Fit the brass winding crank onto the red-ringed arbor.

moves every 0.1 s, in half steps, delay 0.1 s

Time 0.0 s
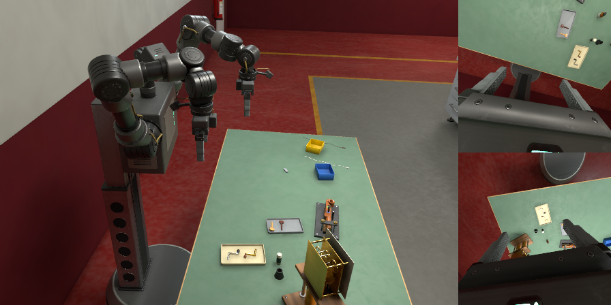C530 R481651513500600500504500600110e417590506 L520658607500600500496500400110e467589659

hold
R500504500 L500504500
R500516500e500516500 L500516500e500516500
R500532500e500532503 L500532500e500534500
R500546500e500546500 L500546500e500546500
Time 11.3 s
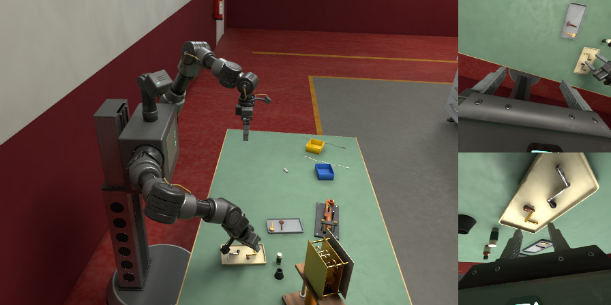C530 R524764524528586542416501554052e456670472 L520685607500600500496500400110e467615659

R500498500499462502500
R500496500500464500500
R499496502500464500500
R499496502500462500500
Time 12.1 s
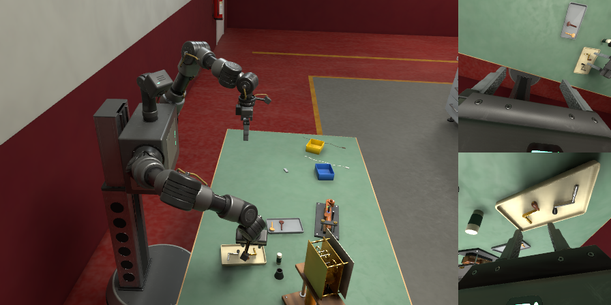C530 R524762524502586550400500504052e468665480 L520685607500600500496500400110e467615659

R498498499499470502500
R498498499500478500500
R500498500500484500500
hold
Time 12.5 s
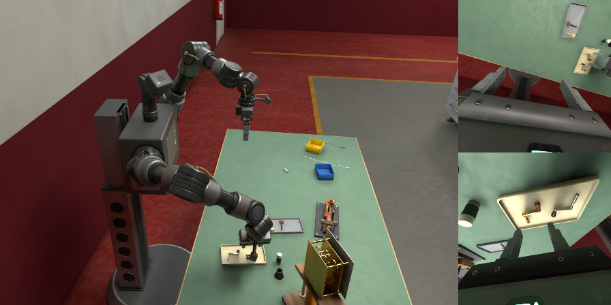C530 R524762524493587550401500487052e473663484 L520685607500600500496500400110e467615659

hold
R498500499500500500500
hold
hold
R501514498500498500500
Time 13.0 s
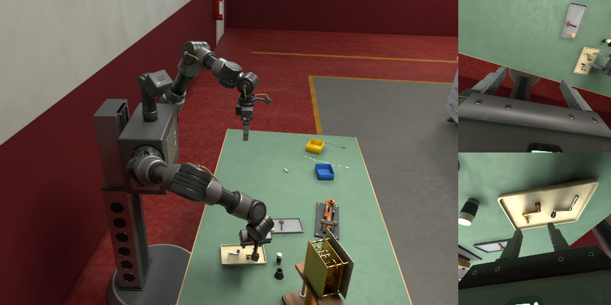C530 R524762524493587549401500485052e473663485 L520685607500600500496500400110e467615659

R503528497500496500500
R501538496500494500500
R501538496
R500532497
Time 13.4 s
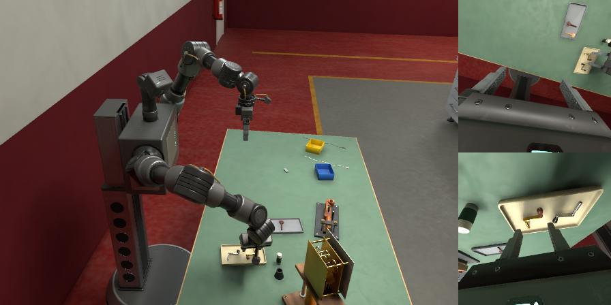C530 R524767523491587549401500483052e476665485 L520685607500600500496500400110e467615659

R500524500
R499512502
hold
R500500500
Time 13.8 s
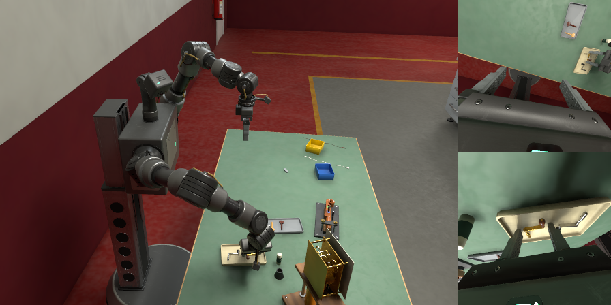C530 R524772523491587549402500482052e478668485 L520685607500600500496500400110e467615659

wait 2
R500500503
hold
R500502503501500498500
R502500501501500498460
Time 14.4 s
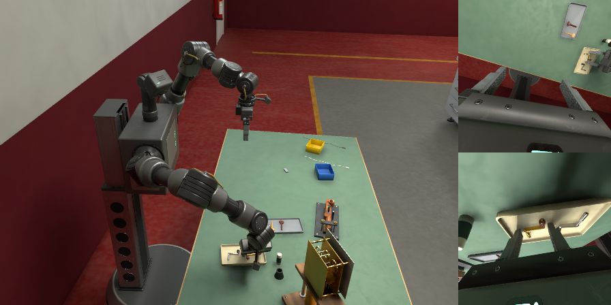C530 R524772523491587549402500483052e478669485 L520685607500600500496500400110e467615659

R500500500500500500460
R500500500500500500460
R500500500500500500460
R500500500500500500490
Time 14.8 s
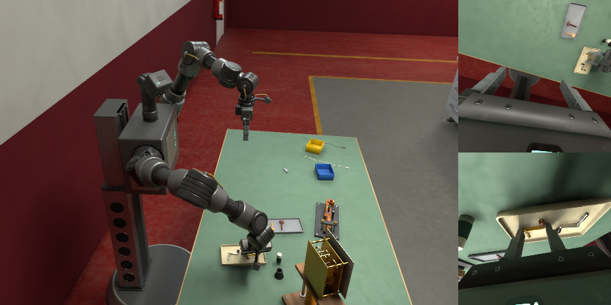C530 R524772523492586550402500482043e478669485 L520685607500600500496500400110e467615659

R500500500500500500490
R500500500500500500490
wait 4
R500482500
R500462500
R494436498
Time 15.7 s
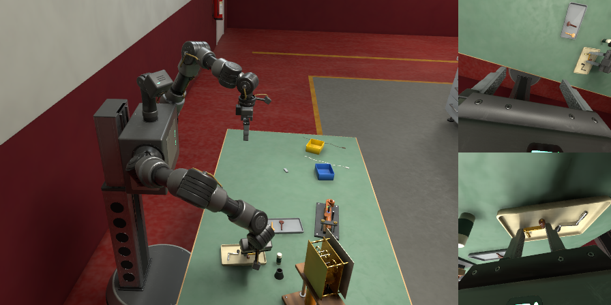C530 R525769523492586550402500483042e476667485 L520685607500600500496500400110e467615659

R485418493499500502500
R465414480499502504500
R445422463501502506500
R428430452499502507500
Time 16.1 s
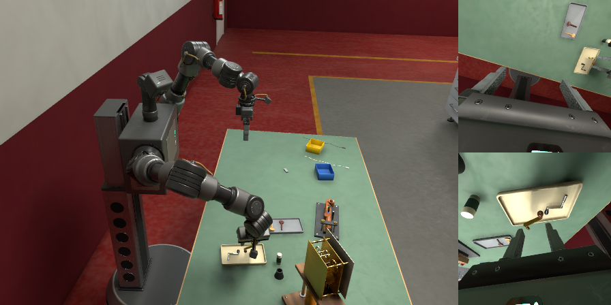C530 R518753519491587549401499484033e466657483 L520685608500600500496500400110e467615659

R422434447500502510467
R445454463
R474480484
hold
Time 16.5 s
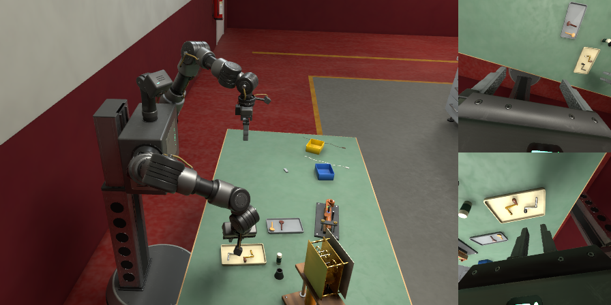C530 R507743512489586549401495485010e454651480 L520684607500600500496500400110e467615659

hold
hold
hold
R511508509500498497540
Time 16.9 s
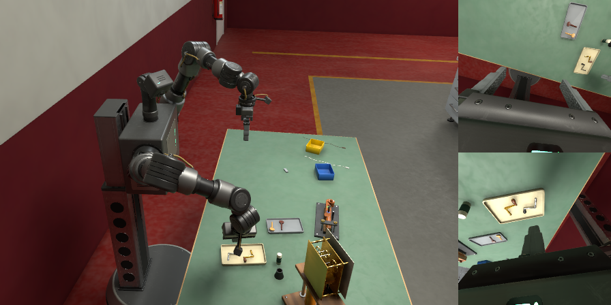C530 R507744512488586549401495485000e455651480 L520685607500600500496500400110e467615659

R527522517500498497540
R547540528501496496540
R558554534499496494540
R552566531501496493500
